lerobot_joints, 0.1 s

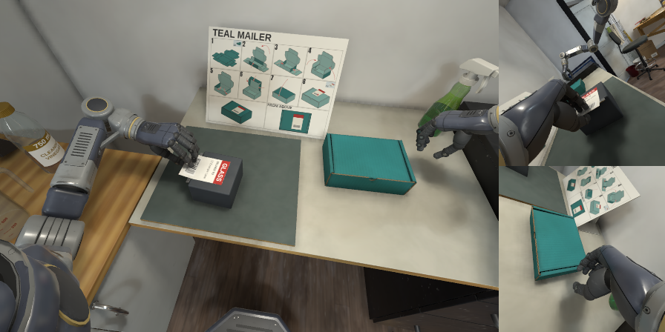R joints 53 69 -48 54 79 -89 -59, 577 -398 1018, 0 0 -100, 65 76 0, 24, tips 15 28 124, 21 66 126, 4 67 125, -12 67 121, -27 69 109. L joints 52 51 -50 61 111 -107 -87, 467 222 996, -6 -57 -82, 9 81 -57, 9, tips 15 -32 125, 21 -55 126, 4 -56 126, -12 -59 122, -27 -61 109. Torso joints 619. Base. Head 8 52. Camera 109 10 1474, 61 9 -79, 14 -99 0
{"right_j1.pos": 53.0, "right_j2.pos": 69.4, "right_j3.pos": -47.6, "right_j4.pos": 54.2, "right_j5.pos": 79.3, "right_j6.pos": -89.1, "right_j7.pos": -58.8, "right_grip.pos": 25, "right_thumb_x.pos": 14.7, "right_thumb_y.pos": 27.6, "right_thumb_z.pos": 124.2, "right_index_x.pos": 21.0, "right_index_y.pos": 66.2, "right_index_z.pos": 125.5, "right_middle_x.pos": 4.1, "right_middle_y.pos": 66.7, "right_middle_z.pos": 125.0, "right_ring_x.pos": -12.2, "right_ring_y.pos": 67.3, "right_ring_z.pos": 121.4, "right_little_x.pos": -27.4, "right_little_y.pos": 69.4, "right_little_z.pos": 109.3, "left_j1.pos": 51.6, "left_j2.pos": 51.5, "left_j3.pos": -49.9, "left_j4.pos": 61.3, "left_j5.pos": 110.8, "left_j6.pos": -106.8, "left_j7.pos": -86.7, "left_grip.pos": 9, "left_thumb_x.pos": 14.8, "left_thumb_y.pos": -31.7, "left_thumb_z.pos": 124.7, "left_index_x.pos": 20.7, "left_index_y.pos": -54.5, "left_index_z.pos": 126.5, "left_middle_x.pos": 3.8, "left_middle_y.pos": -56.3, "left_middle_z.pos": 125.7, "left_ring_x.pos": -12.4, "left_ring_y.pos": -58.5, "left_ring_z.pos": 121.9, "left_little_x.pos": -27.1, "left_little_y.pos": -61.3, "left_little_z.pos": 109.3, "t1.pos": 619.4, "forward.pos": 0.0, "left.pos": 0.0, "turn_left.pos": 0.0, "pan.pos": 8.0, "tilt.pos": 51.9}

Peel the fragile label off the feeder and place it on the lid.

{"right_j1.pos": 53.0, "right_j2.pos": 69.4, "right_j3.pos": -47.6, "right_j4.pos": 54.1, "right_j5.pos": 79.3, "right_j6.pos": -89.1, "right_j7.pos": -58.8, "right_grip.pos": 25, "right_thumb_x.pos": 14.5, "right_thumb_y.pos": 27.5, "right_thumb_z.pos": 124.2, "right_index_x.pos": 21.0, "right_index_y.pos": 66.6, "right_index_z.pos": 125.3, "right_middle_x.pos": 4.1, "right_middle_y.pos": 66.2, "right_middle_z.pos": 125.1, "right_ring_x.pos": -12.2, "right_ring_y.pos": 67.3, "right_ring_z.pos": 121.5, "right_little_x.pos": -27.4, "right_little_y.pos": 69.2, "right_little_z.pos": 109.3, "left_j1.pos": 51.7, "left_j2.pos": 51.4, "left_j3.pos": -49.9, "left_j4.pos": 61.8, "left_j5.pos": 110.9, "left_j6.pos": -106.7, "left_j7.pos": -86.4, "left_grip.pos": 0, "left_thumb_x.pos": 14.8, "left_thumb_y.pos": -37.7, "left_thumb_z.pos": 124.7, "left_index_x.pos": 20.7, "left_index_y.pos": -52.5, "left_index_z.pos": 125.5, "left_middle_x.pos": 3.8, "left_middle_y.pos": -50.3, "left_middle_z.pos": 125.7, "left_ring_x.pos": -12.4, "left_ring_y.pos": -52.5, "left_ring_z.pos": 121.9, "left_little_x.pos": -27.0, "left_little_y.pos": -56.3, "left_little_z.pos": 109.3, "t1.pos": 619.4, "forward.pos": 0.0, "left.pos": 0.0, "turn_left.pos": 0.0, "pan.pos": 7.9, "tilt.pos": 51.9}
